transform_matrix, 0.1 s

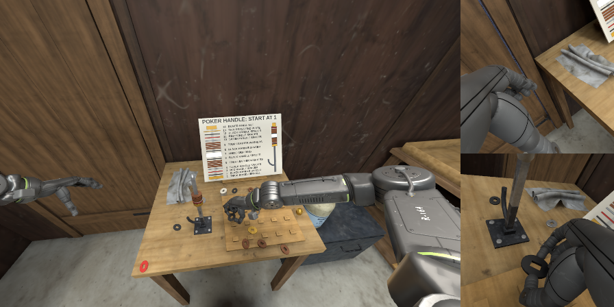R 435 -85 63, -20 30 -93, 80 60 2, 12, tips 14 21 91, 15 55 92, 5 37 55, -8 35 50, -18 34 45. L 521 370 202, -9 -33 -94, -97 26 0, 81, tips 13 10 103, 18 -89 104, 3 -90 105, -11 -90 102, -24 -88 86. Base. Camera 138 -17 622, 76 -16 -62, -21 -98 0
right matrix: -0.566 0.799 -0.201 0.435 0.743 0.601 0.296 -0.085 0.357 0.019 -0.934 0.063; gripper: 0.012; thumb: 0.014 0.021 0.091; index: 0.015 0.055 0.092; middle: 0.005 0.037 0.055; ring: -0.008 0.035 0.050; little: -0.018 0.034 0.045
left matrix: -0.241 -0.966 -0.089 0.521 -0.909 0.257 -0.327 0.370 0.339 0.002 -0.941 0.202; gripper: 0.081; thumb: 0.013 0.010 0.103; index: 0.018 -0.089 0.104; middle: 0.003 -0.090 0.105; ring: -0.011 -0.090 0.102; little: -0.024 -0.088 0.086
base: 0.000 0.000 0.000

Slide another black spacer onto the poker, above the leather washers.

right matrix: -0.414 0.899 -0.141 0.439 0.837 0.437 0.329 -0.072 0.357 0.018 -0.934 0.129; gripper: 0.000; thumb: 0.014 0.025 0.089; index: 0.016 0.049 0.090; middle: 0.005 0.037 0.053; ring: -0.008 0.035 0.048; little: -0.018 0.034 0.044
